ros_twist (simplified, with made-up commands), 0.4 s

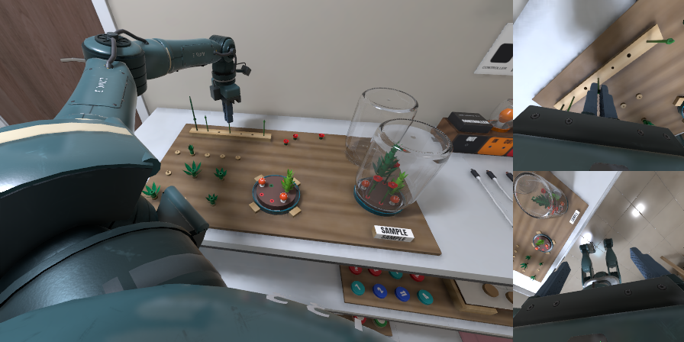R 408 -85 1274, 0 0 -100, 0 -100 0, 110. L 466 600 908, 0 -1 -100, -23 -97 1, 6. Base. Head 47 44. Camera 85 60 1295, 49 52 -70, 73 -69 0

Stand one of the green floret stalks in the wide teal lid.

right_twist: {linear: {x: 0.000, y: 0.000, z: 0.000}, angular: {x: 0.00, y: 0.00, z: 0.00}}
right_gripper: {position: 0.110}
left_twist: {linear: {x: -0.016, y: -0.042, z: 0.087}, angular: {x: 0.01, y: -0.02, z: -0.04}}
left_gripper: {position: 0.007}
cmd_vel: {linear: {x: 0.000, y: 0.000}, angular: {z: 0.000}}
head: {pan: 0.00, tilt: 0.00}
